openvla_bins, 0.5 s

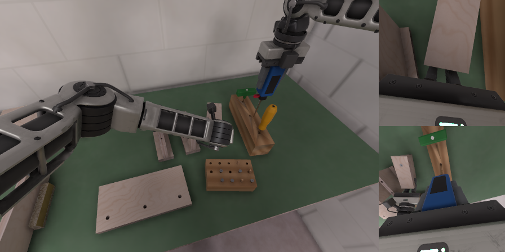R 244 -132 501, 0 64 77, 99 -11 8, 42. L 88 38 619, 6 9 99, 99 8 -7, 17. Base. Head 0 50. Camera 535, 0 -64 -77

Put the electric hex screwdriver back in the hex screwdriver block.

127 124 141 128 127 129 74 128 128 128 128 128 128 1 128 128 128 128 128
